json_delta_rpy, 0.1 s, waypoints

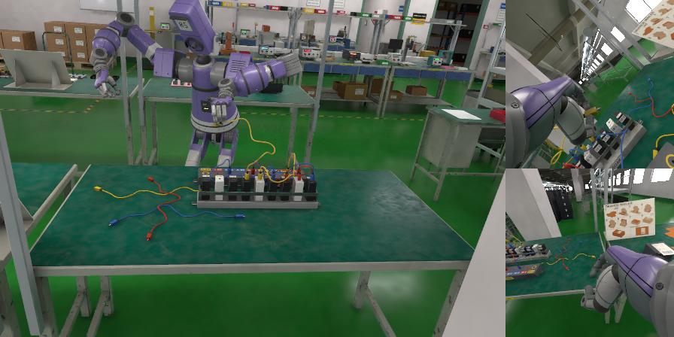R 406 -291 267, -5 63 -77, 100 3 -3, 9, tips 17 30 107, 18 64 108, 6 44 74, -10 40 66. L 555 231 248, 53 22 -82, -84 3 -54, 2, tips 18 -34 106, 19 -57 108, 7 -45 63, -10 -43 56. Base. Camera 1883 639 692, -90 -18 -40, -22 97 7

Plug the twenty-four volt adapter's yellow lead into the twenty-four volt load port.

{"right": {"position": {"x": -0.1, "y": 0.0, "z": 0.0}, "grip": 0.08, "thumb": {"thumb_x": 0.5, "thumb_y": -0.2, "thumb_z": 0.1}, "index": {"index_x": 0.0, "index_y": -0.3, "index_z": -0.3}, "middle": {"middle_x": 0.0, "middle_y": -0.4, "middle_z": -0.7}, "ring": {"ring_x": 0.0, "ring_y": -0.1, "ring_z": -1.0}}, "left": {"position": {"x": 1.3, "y": -3.3, "z": 0.6}, "rotation": {"roll": 6.1, "pitch": -2.5, "yaw": -6.1}, "grip": 0.01, "thumb": {"thumb_x": 0.9, "thumb_y": -8.0, "thumb_z": -4.0}, "index": {"index_x": 0.4, "index_y": 8.4, "index_z": -4.7}, "middle": {"middle_x": 0.0, "middle_y": -0.1, "middle_z": 0.0}, "ring": {"ring_x": 0.0, "ring_y": 0.4, "ring_z": 0.4}}, "base": {"forward": 0.6, "left": 0.2, "turn_left": 0.0}}
